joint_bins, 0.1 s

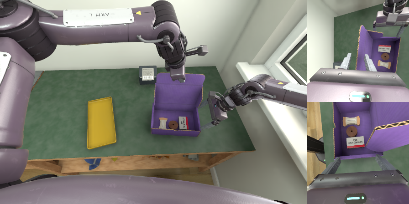R joints 92 56 -119 94 -44 22 40, 478 -202 81, -2 49 -87, 100 3 0, 110. L joints 105 15 -99 91 -61 -3 77, 560 -73 279, 38 -32 -87, -92 -6 -39, 40. Torso joints 792. Base. Head 6 54. Camera 124 7 673, 58 6 -81, 10 -100 0

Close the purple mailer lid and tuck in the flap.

128 128 128 128 128 128 128 255 128 124 128 125 125 127 130 94 128 128 128 128 128 128
